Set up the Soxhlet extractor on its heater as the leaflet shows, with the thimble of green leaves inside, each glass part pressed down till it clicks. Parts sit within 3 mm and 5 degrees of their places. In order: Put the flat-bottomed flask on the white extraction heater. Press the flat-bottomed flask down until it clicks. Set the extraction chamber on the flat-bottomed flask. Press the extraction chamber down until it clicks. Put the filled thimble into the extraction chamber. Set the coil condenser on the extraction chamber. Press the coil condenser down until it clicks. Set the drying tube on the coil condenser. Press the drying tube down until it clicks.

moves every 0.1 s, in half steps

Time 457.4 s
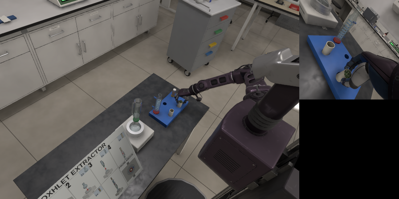C549 R577729448500600500404500528023t513517604i520551606m505554605r492534555l482533550e639637419

R500482497t501508499i499499499m500496499r500500498l501500498
R500464497m500497499
R497446498t501508499i499497499m500496499r500500497
R497434498t500506499l500500498e514448505
R491416491t500505499r500500498e527448497
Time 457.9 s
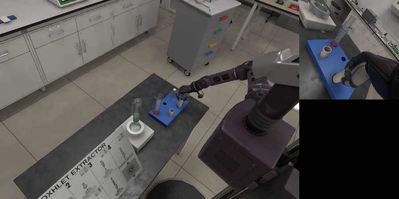C549 R577720449500600500404500528021t513519604i520552605m506553605r492534552l482533547e641630420

R485400487r499501498
R476392478t500506499
R466390472t500507499l500501499
R456396462t500508499
R445402457r500500499
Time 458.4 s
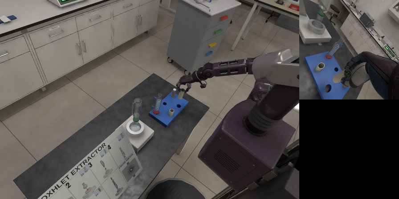C549 R571696444500600500404500528021t513519604i520552605m506553605r491535550l482534546e648622417

R439410450t500507499
R433416446
R428424442500498500500
R425428440
R421430438
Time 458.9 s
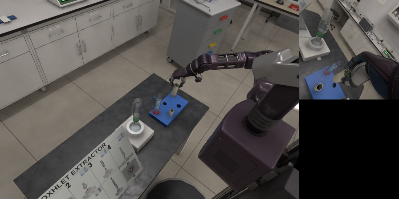C549 R555676431500600500404500527021t513519605i520552605m506553605r491535550l482534545e643618420

R420434437e432470528
R420436437
R421436435
R421436435
R421436435
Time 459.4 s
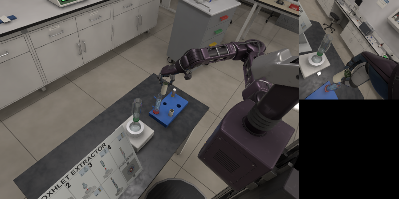C549 R536660416500600500404500527021t513519605i520552605m506553605r491535550l482534545e624610426

R419436434
R419436434t500506499
R418440433e400452493
R419448434i500498499r500500501e401452485
R421466435
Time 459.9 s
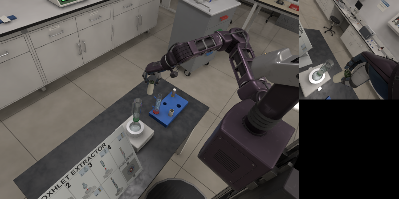C549 R517646401500600500404500527021t513519605i520552605m506553605r491535550l482534545e600600426

R429488441
R451510458
R474524477
R493522493
hold
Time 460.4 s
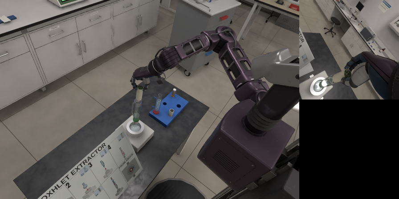C549 R507648393500600500404500527021t513519605i520552605m506553605r491535551l482534545e587599423

hold
hold
hold
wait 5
R501500498
hold
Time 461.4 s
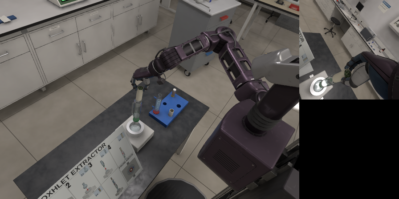C549 R507648393500600500404500527021t513519605i520552605m506553605r491535551l482534545e587600423

hold
hold
R496504495
R495510497
R495514497
R500514497
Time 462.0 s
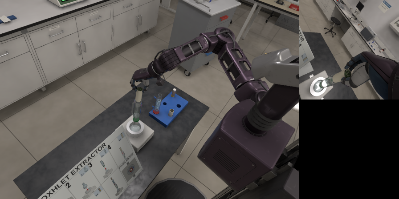C549 R506650393500600500404500527021t513519605i520552605m506553605r491535551l482534545e586601423

R500516497
R500518497
R500528497
R500538497
R501544496
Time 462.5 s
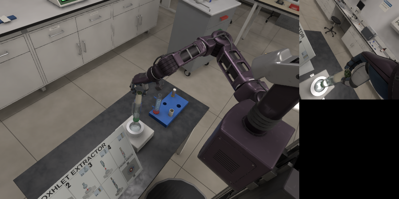C549 R506657393500600500404500527021t513519605i520552605m506553605r491535551l482534545e586605424

R500544497e496522502
R501546496e496522502
R500542497e494524501
R501528496e500516503
R500512497
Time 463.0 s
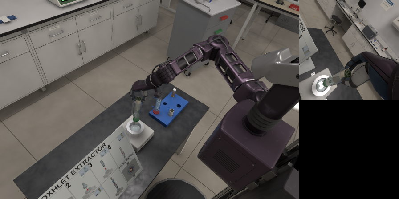C549 R506666393500600500404500527021t513519605i520552605m506553605r491535551l482534545e585610424

hold
hold
Rt500504499i500499500m500498499
R500496497t500502500m500499500
Rt500499500i500501500m500501500
R500494497t500497500i500503500m500503500
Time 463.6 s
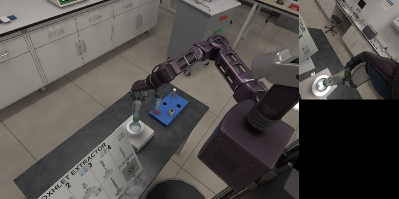C549 R506666393500600500404500527024t513517605i520553605m506554606r491535551l482534545e585610424

R500482497t500495500i500505500m500505500
R502468501500498500500t500485500i500519500m500518500r500500502l500499502
R516460519500490500500t500484500i500522500m500522500r500499503
R532468537500482500500t500489499l500499503
R552488558500472500500r500499502l501499502
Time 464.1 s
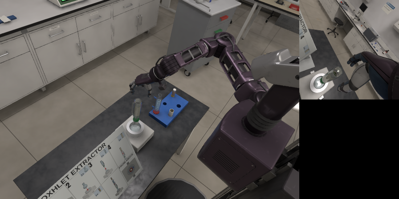C549 R510659398500600500402500519062t513501604i520576605m506577606r492534553l482533548e591607425

R560510568500464500500t500499500i500503500r500500502l501500502
R560526571500460500500
R556530566500460500500l500500501e581516506
R551532563500460500500
R551534560500460500500
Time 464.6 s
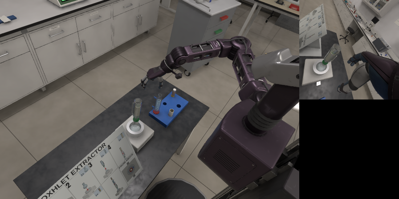C549 R524665414500600499401500487065t513501605i520578606m506578606r492534555l482533550e611610428

R550540557500460500500
R549544556502458501500
R545550554503458500500
R544560553501458498500
R538574546501460498500
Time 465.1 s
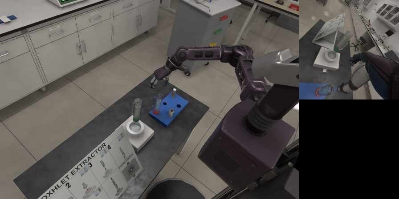C549 R535678428500600499411500455065t513501605i520578606m506578606r492534555l482533550e618620428

R531584536500464500500
R520578521502474501500
R509560509502484501500e487526498
R503532500503492500500
R500512497
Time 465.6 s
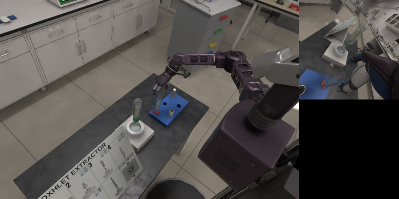C549 R539692432500600499419500441065t513501605i520578606m506578606r492534555l482533550e615628427

hold
hold
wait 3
R501514498t500504500i500496500m500495500
R503532500
R501552498t500504500i500496500m500495500
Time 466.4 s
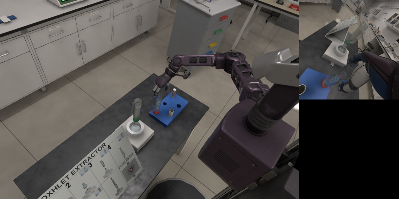C549 R539695433500600500419500441059t513503605i520575606m506575606r492534555l482533550e615630427

R501562498t500504500i500496500m500495500
R500564497t500504500i500496500m500495500
R500556497t500504500i500496500m500495500
R500540497t500504500i500496500m500495500
R500524497t500504500i500495500m500494500
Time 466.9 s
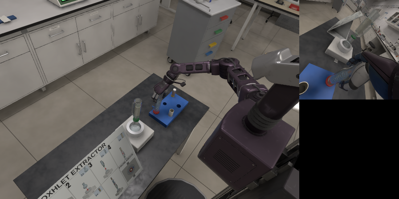C549 R539708433500600500419500441047t513509605i520569606m506567606r492534555l482533550e612637426

R500510497t500504500i500495500m500494500
Rt500504500i500495500m500494500
Rt500504500i500494500m500494500
Rt500504500i500494500m500494500
Rt500505500i500494500m500494500
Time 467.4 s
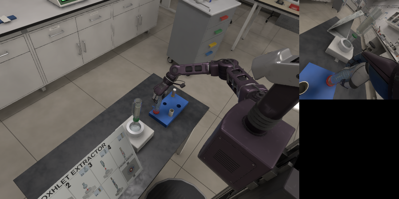C549 R539710433500600500419500441032t513515605i520560606m506558606r492534555l482533550e611638425

R501500498t500502500i500494500m500499500
Rt500500499i500494500m500500499
Ri500494500
Rt500506499i499498499m500495499
R500496497t501513498i499497498m499493498r500500498l500500498
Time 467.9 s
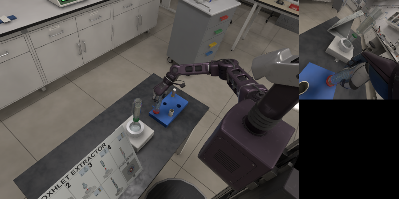C549 R539710433500600500419500441029t513514604i520554606m506557605r492534555l482533550e611638425

R500482497t501509499i499499499m500496499l501500498
R500464497t501509499i499497499m500496499r500500497e508474506
R498442499t500510499m500495498l501500498
R498428496i500496499m500494498r500500498
R498408496t500511499i500495499m500493498r500500498l500500498
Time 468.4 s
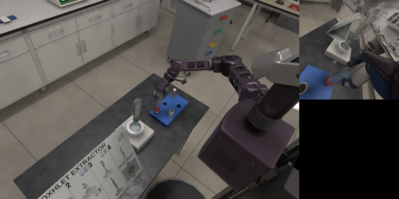C549 R539701433500600500419500441028t513516605i520556605m505557606r492534552l483533547e613632427

R497392493t500513498i499494499r500500498l500500498
R494382491t500514497m499492497r500500498e515444506
R492378487i499494498r500500498l500501498e515444503
R490380483r500501498e508446503
R485382480e503450500
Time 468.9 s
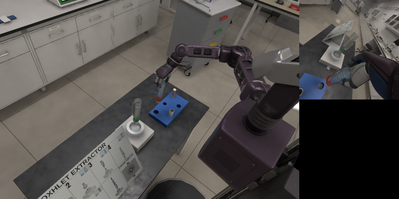C549 R538674431500600500419500441027t512516605i520555605m505556606r492534549l482534544e617620428

R481384475e492454501
R476384468e486450500
R470390462
R466394454r500501499l500501499
R457400446
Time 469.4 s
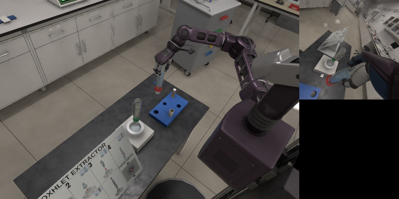C549 R532647424500600500419500441027t512516605i520555605m505556606r492535548l482534544e614608428

R451410437
R444422427e447454492
R438434420e440450488
R433448414
R433462411
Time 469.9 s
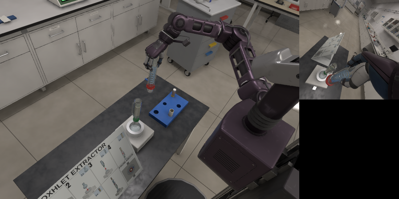C549 R518629407500600500419500441027t512516604i520555605m505556606r492535547l482535543e600597425

R436478417
R446492431
R464510453e466490489
R483522476e485502497
R497518491e499506502
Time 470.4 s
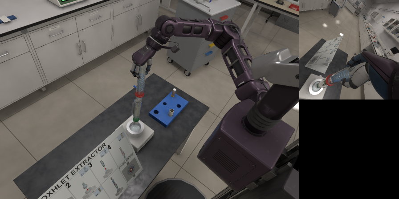C549 R507629393500600500419500441027t512516604i520555605m505556606r492535547l482535543e589594422

Re500508503
hold
hold
hold
hold
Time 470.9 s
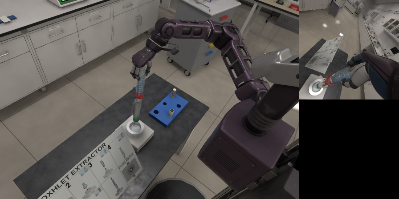C549 R507630393500600500419500441027t512516604i520555605m505556606r492535547l482535543e589595422

hold
R497504498
R496510499
R497514498
R500514497
R501514496
